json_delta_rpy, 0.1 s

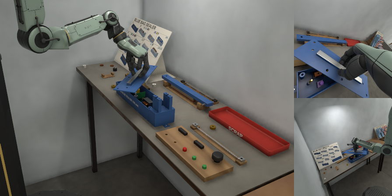R 509 -15 145, 1 -1 -100, 62 -79 1, 15, tips 19 40 148, 31 74 150, 8 74 150, -13 51 68. Base. Camera -225 -1154 671, 51 74 -43, 83 -56 2

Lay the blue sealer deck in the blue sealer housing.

{"arm": {"position": {"x": -0.3, "y": -2.3, "z": 3.0}, "rotation": {"roll": 0.0, "pitch": 0.1, "yaw": 3.8}, "grip": 0.00}}
